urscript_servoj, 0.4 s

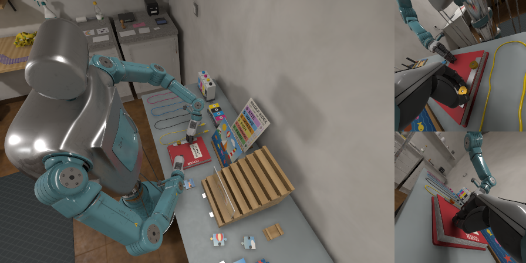R joints 41 27 -96 84 12 8 28, 321 55 37, 12 50 -86, 19 84 51, 0, tips 15 48 122, 24 52 126, 7 52 126. L joints 49 40 -76 72 103 -64 -95, 393 204 45, 1 0 -100, 36 93 1, 18, tips 16 -31 124, 24 -64 125, 6 -64 125. Torso joints 475. Base. Camera 362 -462 1020, 6 59 -80, 100 -8 1
servoj([0.7088, 0.4657, -1.6725, 1.4645, 0.2145, 0.1331, 0.4904]) # right
rq_move(255) # right
set_thumb([0.015, 0.048, 0.122]) # right
set_index([0.024, 0.052, 0.126]) # right
set_middle([0.007, 0.052, 0.126]) # right
servoj([0.8616, 0.6968, -1.3301, 1.2562, 1.8051, -1.1145, -1.6636]) # left
rq_move(207) # left
set_thumb([0.016, -0.031, 0.124]) # left
set_index([0.024, -0.064, 0.125]) # left
set_middle([0.006, -0.064, 0.125]) # left
set_torso([0.475])
set_base([0.000, 0.000, 0.0000])

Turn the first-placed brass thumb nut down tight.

servoj([0.7049, 0.4568, -1.6784, 1.4428, 0.2139, 0.1334, 0.4904]) # right
set_thumb([0.016, 0.047, 0.122]) # right
set_index([0.023, 0.048, 0.124]) # right
set_middle([0.006, 0.047, 0.124]) # right
servoj([1.0188, 0.4058, -1.4948, 0.9391, 1.7000, -1.5658, -2.3637]) # left
rq_move(247) # left
set_thumb([0.016, -0.045, 0.120]) # left
set_index([0.023, -0.059, 0.124]) # left
set_middle([0.006, -0.059, 0.122]) # left
set_base([0.000, 0.000, -0.0001])
